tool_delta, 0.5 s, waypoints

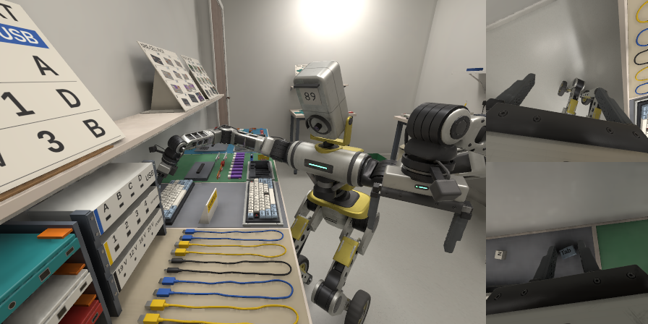R -391 419 886, -54 84 -3, -5 0 100, 38. L 304 286 355, 0 100 1, -82 0 57, 110. Base. Camera 1239, -1 35 94, 100 4 0

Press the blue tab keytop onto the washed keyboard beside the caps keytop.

R500500500499500501485 L500500501500500501500 B500500500
